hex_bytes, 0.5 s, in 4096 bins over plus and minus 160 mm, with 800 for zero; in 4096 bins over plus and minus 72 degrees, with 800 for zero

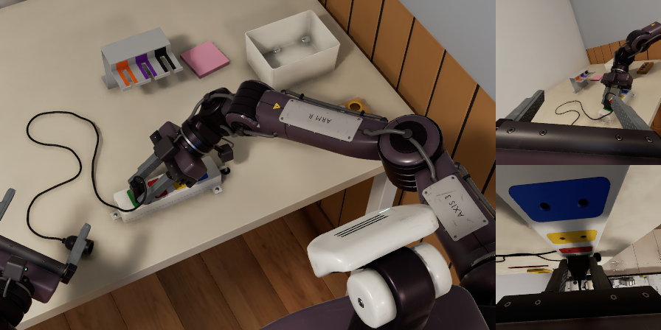R -173 1153 813, -72 59 -37, 46 0 -89, 34. L -283 981 642, 22 7 97, 88 42 -23, 110. Camera 1203, 1 80 60, 100 -2 0

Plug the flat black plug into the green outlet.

7EB8017EA7FA8027F9934804804803800800800000
